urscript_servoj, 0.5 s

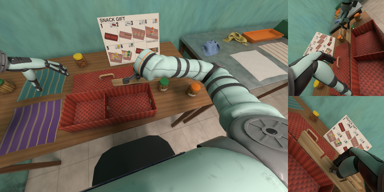R joints 64 45 -49 131 87 -134 129, 449 -100 176, 7 0 -100, 100 -2 7, 0, tips 14 33 104, 17 43 105, 4 42 105. L joints 50 71 -17 118 121 -93 25, 450 222 252, 0 0 -100, -57 82 0, 81, tips 13 10 103, 18 -89 104, 3 -90 105. Torso joints 235. Base. Head -17 52. Camera 133 -22 544, 48 -18 -86, -29 -96 4
servoj([1.1215, 0.7884, -0.8609, 2.2859, 1.5155, -2.3369, 2.2549]) # right
rq_move(255) # right
set_thumb([0.014, 0.033, 0.104]) # right
set_index([0.017, 0.043, 0.105]) # right
set_middle([0.004, 0.042, 0.105]) # right
servoj([0.8657, 1.2427, -0.3050, 2.0650, 2.1033, -1.6224, 0.4370]) # left
rq_move(0) # left
set_thumb([0.013, 0.010, 0.103]) # left
set_index([0.018, -0.089, 0.104]) # left
set_middle([0.003, -0.090, 0.105]) # left
set_torso([0.235])
set_base([0.000, 0.000, 0.0000])
set_head([-0.2998, 0.9017])

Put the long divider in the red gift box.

servoj([1.3883, 0.6790, -1.1659, 2.3410, 1.6876, -2.4386, 2.7082]) # right
rq_move(254) # right
set_thumb([0.018, 0.066, 0.083]) # right
set_index([0.016, 0.020, 0.091]) # right
set_middle([0.005, 0.028, 0.096]) # right
servoj([0.8663, 1.2438, -0.3037, 2.0660, 2.1046, -1.6223, 0.4379]) # left
